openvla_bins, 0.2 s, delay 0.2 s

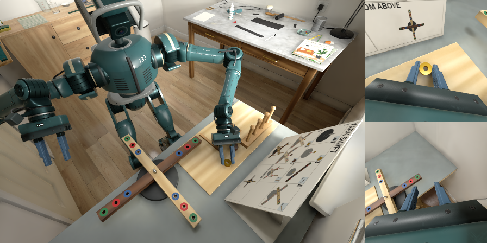R -371 110 534, 25 96 12, -95 27 -16, 43. L 188 165 754, 9 100 1, -100 9 -1, 31. Base. Camera 716, -5 -64 -77

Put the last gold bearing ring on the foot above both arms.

128 128 128 128 128 128 99 126 121 119 128 128 128 0 128 128 128
